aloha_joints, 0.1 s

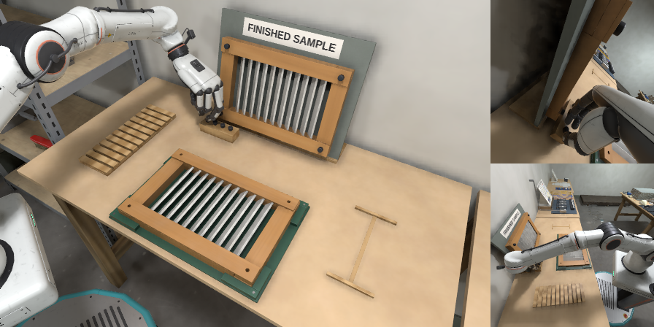R joints -30 62 48 -66 99 73, 743 247 69, -10 -4 -99, 41 -91 -1, 15, tips 21 48 177, 33 84 178, 9 85 178, -14 57 94, -31 55 85. Torso joints 533. Base. Camera 335 -557 736, 40 57 -71, 82 -58 0
[-0.527, 1.081, 0.835, -1.158, 1.719, 1.268, 0.11, 0.021, 0.048, 0.177, 0.033, 0.084, 0.178, 0.009, 0.085, 0.178, -0.014, 0.057, 0.094, -0.031, 0.055, 0.085, 0.533, 0.000, 0.000, 0.000]

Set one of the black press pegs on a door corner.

[-0.527, 1.090, 0.838, -1.153, 1.706, 1.281, 0.11, 0.021, 0.048, 0.177, 0.033, 0.084, 0.178, 0.009, 0.085, 0.179, -0.014, 0.057, 0.094, -0.030, 0.056, 0.085, 0.533, 0.000, 0.000, 0.000]
